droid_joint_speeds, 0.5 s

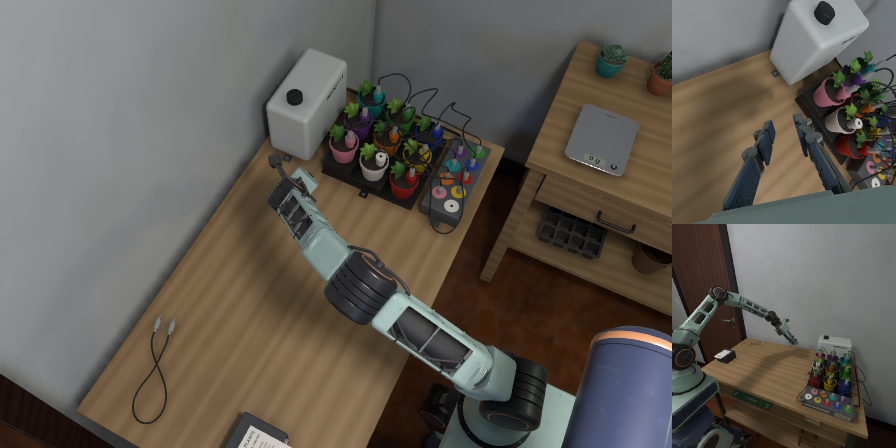R joints -9 52 -40 85 -1 27 6, 644 -319 186, 24 -57 -79, -35 -80 48, 33. Torso joints 399. Base. Camera 179 416 1511, 22 -44 -87, -89 -46 0

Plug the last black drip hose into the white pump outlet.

[-0.24, 0.00, 0.16, 0.02, -0.29, 0.07, -0.59, 0.76, 0.000, 0.000, 0.000, 0.000]
